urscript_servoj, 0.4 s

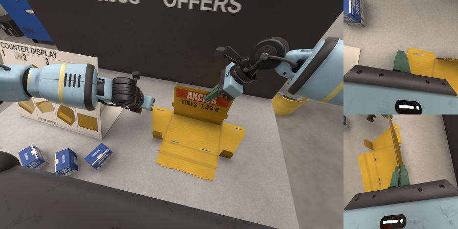R joints 117 30 -92 89 -75 61 -30, 561 -39 944, 5 51 -86, 100 -9 0, 2. L joints 116 45 -109 110 -131 60 75, 568 208 835, 52 -4 -85, -9 -100 -1, 0. Torso joints 401. Base. Head 12 52. Camera 189 16 1298, 60 13 -79, 21 -98 0
servoj([2.0425, 0.5270, -1.5973, 1.5575, -1.3172, 1.0591, -0.5203]) # right
rq_move(250) # right
servoj([2.0160, 0.7941, -1.9090, 1.9275, -2.2867, 1.0424, 1.3090]) # left
rq_move(255) # left
set_torso([0.401])
set_base([0.000, 0.000, 0.0000])
set_head([0.2079, 0.9092])

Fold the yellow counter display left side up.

servoj([2.0398, 0.5258, -1.5985, 1.5546, -1.3183, 1.0581, -0.5232]) # right
rq_move(255) # right
servoj([1.9597, 0.7440, -1.9061, 1.8690, -2.3399, 1.0168, 1.3404]) # left
set_base([0.000, 0.000, 0.0002])
